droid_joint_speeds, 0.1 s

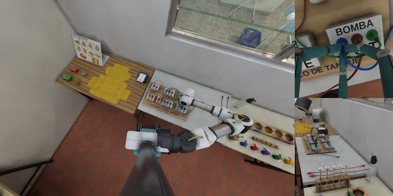R joints 80 74 -109 132 69 -74 -145, 378 -329 92, -6 -3 -100, -89 -45 7, 4, tips 0 -12 199, 6 3 200, -7 2 199. Torso joints 462. Base. Camera 32 -6 1159, 36 3 -93, 8 -100 -1

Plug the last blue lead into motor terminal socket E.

[-0.03, 0.06, 0.00, 0.05, -0.10, 0.07, 0.01, 1.00, 0.000, -0.018, 0.014, 0.000, 0.000, 0.000, 0.000, 0.000, 0.000, 0.000, 0.000, 0.000, 0.00]
